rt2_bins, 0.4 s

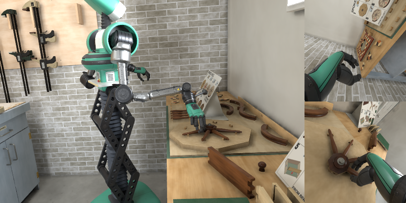R 268 -537 904, 1 0 -100, -15 -99 0, 20, tips 13 30 124, 24 64 126, 6 64 125, -10 41 60, -21 41 54. L 397 360 1056, 48 32 -82, -80 55 -25, 26, tips 15 -26 124, 24 -67 126, 7 -68 125, -10 -41 66, -21 -39 59. Base. Camera -445 -1481 1344, 42 88 -23, 89 -45 -7

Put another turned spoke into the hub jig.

0 124 133 160 113 138 141 149 129 121 128 128 135 128 128 135 128 128 127 130 127 127 130 128 128 128 128 128 128 186 128 128 128 128 128 128 128 128 128 128 128 128 128 128 128 128 128 128
